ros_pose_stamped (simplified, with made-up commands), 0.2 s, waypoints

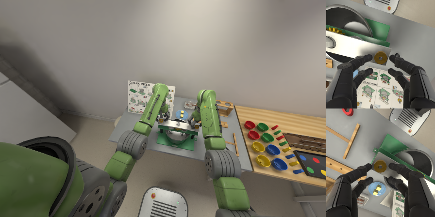R 561 -112 188, 0 0 -100, -53 85 0, 38, tips 18 -27 147, 18 27 147, -18 26 146, -18 -26 146. L 561 133 188, 0 -1 -100, -25 97 -1, 38, tips 19 27 146, 18 -27 147, -18 -26 146, -18 26 147. Base. Camera 111 17 825, 64 14 -75, 22 -98 0
right_pose: {position: {x: 0.5613, y: -0.1122, z: 0.1881}, orientation: {x: 0.278, y: -0.961, z: 0.001, w: 0.001}}
right_gripper: {position: 0.0376}
right_thumb: {thumb_x: 0.0181, thumb_y: -0.0270, thumb_z: 0.1468}
right_index: {index_x: 0.0184, index_y: 0.0265, index_z: 0.1466}
right_middle: {middle_x: -0.0184, middle_y: 0.0257, middle_z: 0.1463}
right_ring: {ring_x: -0.0184, ring_y: -0.0263, ring_z: 0.1464}
left_pose: {position: {x: 0.5614, y: 0.1328, z: 0.1879}, orientation: {x: 0.127, y: -0.992, z: 0.003, w: 0.001}}
left_gripper: {position: 0.0375}
left_thumb: {thumb_x: 0.0186, thumb_y: 0.0269, thumb_z: 0.1464}
left_index: {index_x: 0.0184, index_y: -0.0267, index_z: 0.1466}
left_middle: {middle_x: -0.0184, middle_y: -0.0263, middle_z: 0.1464}
left_ring: {ring_x: -0.0184, ring_y: 0.0265, ring_z: 0.1469}
base: {forward: 0.0000, left: 0.0000, turn_left: 0.000}

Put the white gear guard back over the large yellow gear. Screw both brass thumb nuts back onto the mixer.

right_pose: {position: {x: 0.5555, y: -0.1069, z: 0.1880}, orientation: {x: 0.494, y: -0.869, z: 0.001, w: 0.001}}
right_gripper: {position: 0.0373}
right_thumb: {thumb_x: 0.0181, thumb_y: -0.0268, thumb_z: 0.1468}
right_index: {index_x: 0.0184, index_y: 0.0269, index_z: 0.1466}
right_middle: {middle_x: -0.0184, middle_y: 0.0256, middle_z: 0.1461}
right_ring: {ring_x: -0.0184, ring_y: -0.0264, ring_z: 0.1464}
left_pose: {position: {x: 0.5575, y: 0.1395, z: 0.1883}, orientation: {x: 0.354, y: -0.935, z: 0.003, w: 0.001}}
left_gripper: {position: 0.0378}
left_thumb: {thumb_x: 0.0186, thumb_y: 0.0268, thumb_z: 0.1462}
left_index: {index_x: 0.0184, index_y: -0.0271, index_z: 0.1468}
left_middle: {middle_x: -0.0184, middle_y: -0.0258, middle_z: 0.1467}
left_ring: {ring_x: -0.0184, ring_y: 0.0264, ring_z: 0.1469}
base: {forward: -0.0001, left: 0.0000, turn_left: 0.000}
